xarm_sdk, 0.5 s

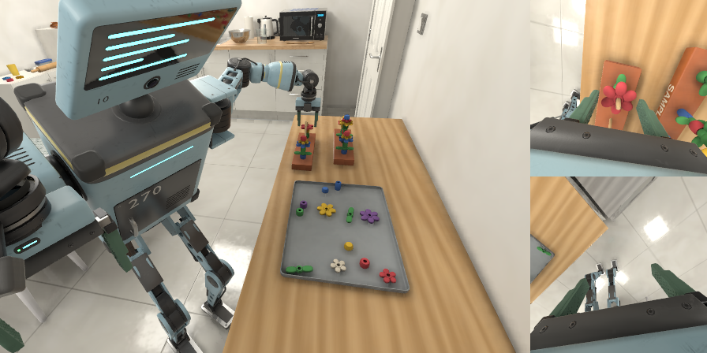R 420 -269 1145, 0 0 -100, 0 -100 0, 110. L 92 771 885, 1 -1 -100, 89 46 0, 67. Base. Camera 712 -247 1429, -54 61 -58, 77 64 -5
right.set_servo_cartesian([419.9, -268.7, 1145.1, 180.0, 0.0, 0.0])
right.set_gripper_position(850)
left.set_servo_cartesian([91.8, 771.1, 885.1, 179.8, 0.7, 117.1])
left.set_gripper_position(515)
base.move(0.0, 0.0, 0.0)

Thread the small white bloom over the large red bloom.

right.set_servo_cartesian([419.8, -269.2, 1145.1, 180.0, 0.0, 0.0])
left.set_servo_cartesian([107.1, 751.1, 990.2, 179.3, 0.6, 118.9])
left.set_gripper_position(422)
